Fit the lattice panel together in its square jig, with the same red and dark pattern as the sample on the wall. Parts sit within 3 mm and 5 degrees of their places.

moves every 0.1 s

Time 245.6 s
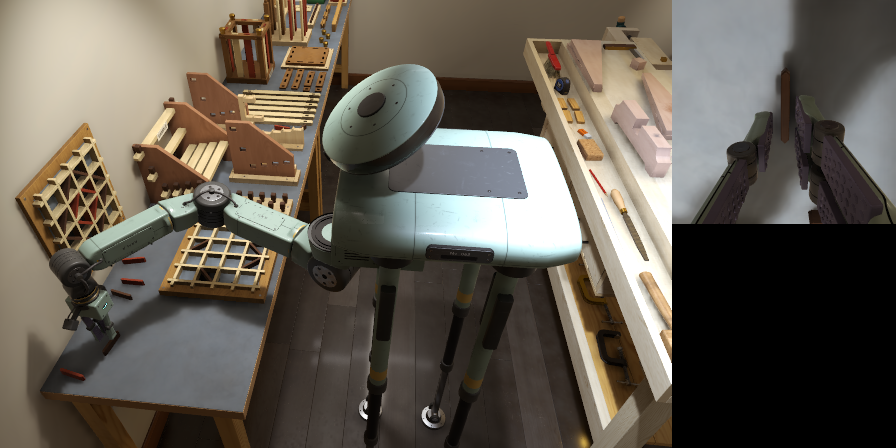C543 R346765443500600500403500525017e415708501

hold
hold
R499509500
R499517500
R499519500
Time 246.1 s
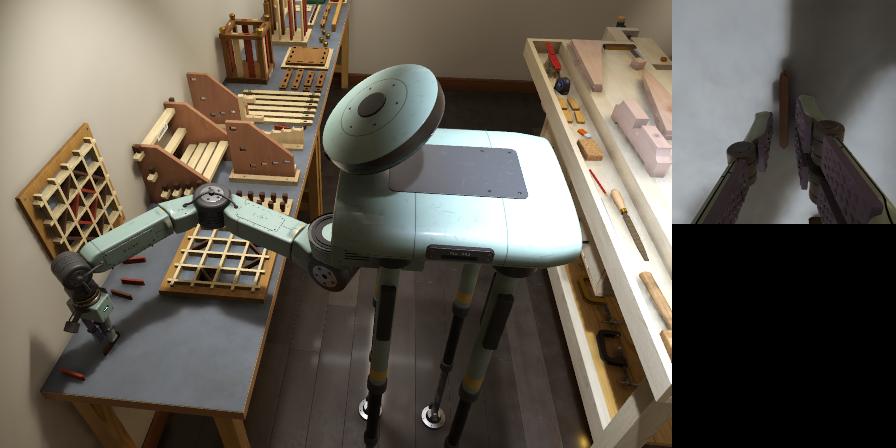C543 R346769443500600500403500526017e415709501

R500514500
R500508500
hold
hold
hold
R500500500500500500483
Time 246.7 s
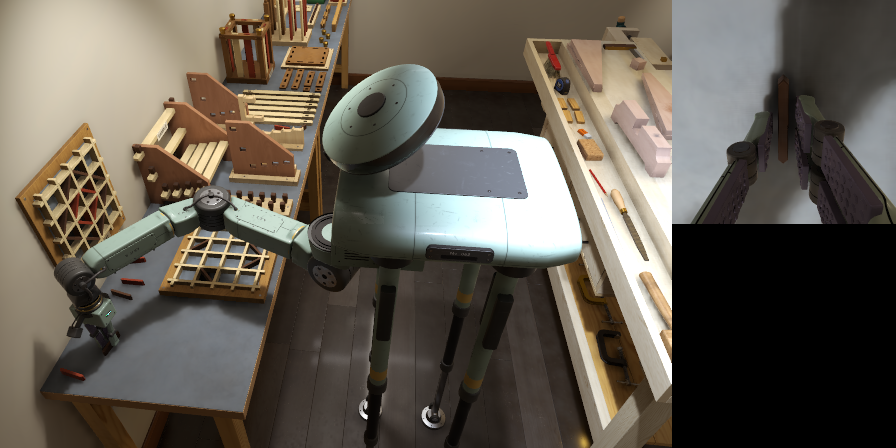C543 R346773443500600500403500526017e415711502

hold
hold
hold
hold
hold
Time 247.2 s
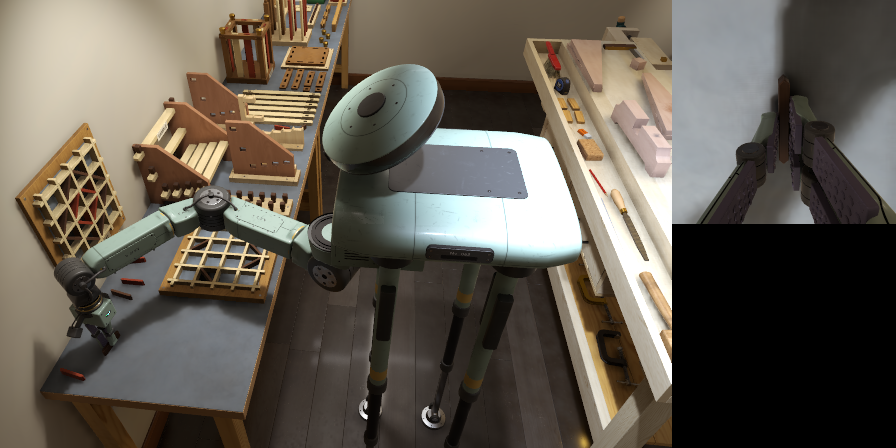C543 R346773443500600500403500526007e415711502

R500492500
R501477500
R510469507500503500500
R525471520500507500500
R539482531500510500500
